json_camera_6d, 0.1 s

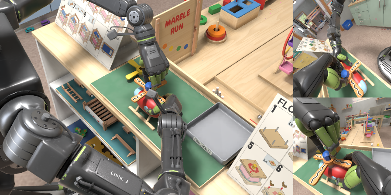R 30 28 1224, -52 8 85, 69 -55 47, 44, tips 15 18 124, 21 77 126, 4 77 125, -12 72 122, -27 73 109. L 11 -43 1181, -1 68 73, -44 -66 61, 19, tips 15 -23 125, 15 -70 125, 6 -43 73, -10 -39 65, -21 -39 58. Base. Camera 994, 0 -68 -73
{"right": {"position": [0.030, 0.028, 1.224], "rotation": [-0.504, -0.834, -0.225, 0.691, -0.546, 0.474], "gripper": 0.044, "thumb": [0.015, 0.018, 0.124], "index": [0.021, 0.077, 0.126], "middle": [0.004, 0.077, 0.125], "ring": [-0.012, 0.072, 0.122], "little": [-0.027, 0.073, 0.109]}, "left": {"position": [0.011, -0.043, 1.181], "rotation": [-0.898, 0.319, -0.303, -0.440, -0.660, 0.608], "gripper": 0.019, "thumb": [0.015, -0.023, 0.125], "index": [0.015, -0.070, 0.125], "middle": [0.006, -0.043, 0.073], "ring": [-0.010, -0.039, 0.065], "little": [-0.021, -0.039, 0.058]}, "base": [0.000, 0.000, 0.000]}

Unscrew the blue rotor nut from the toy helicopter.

{"right": {"position": [0.028, 0.033, 1.227], "rotation": [-0.504, -0.835, -0.219, 0.689, -0.542, 0.480], "gripper": 0.029, "thumb": [0.013, 0.052, 0.113], "index": [0.020, 0.058, 0.122], "middle": [0.005, 0.066, 0.123], "ring": [-0.012, 0.067, 0.121], "little": [-0.027, 0.073, 0.109]}, "left": {"position": [0.011, -0.043, 1.182], "rotation": [-1.000, -0.003, -0.007, -0.002, -0.735, 0.678], "gripper": 0.019, "thumb": [0.015, -0.023, 0.125], "index": [0.015, -0.070, 0.125], "middle": [0.006, -0.043, 0.074], "ring": [-0.010, -0.040, 0.066], "little": [-0.021, -0.039, 0.059]}, "base": [0.000, 0.000, 0.000]}
